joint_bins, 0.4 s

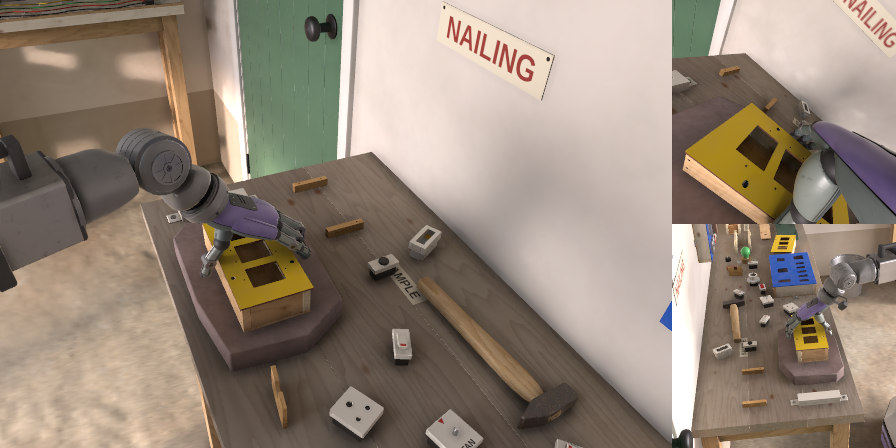R joints -16 91 56 -12 -55 21, 677 165 71, 0 0 -100, 100 -2 0, 93, tips 15 -22 116, 21 117 111, 4 117 116, -13 117 112, -28 113 90. Torso joints 586. Base. Camera 502 -407 601, 37 69 -62, 89 -45 3

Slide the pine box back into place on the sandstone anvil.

128 136 129 129 121 126 255 128 128 128 128 128 128 128 128 128 128 128 128 128 128 128 128 128 128 128
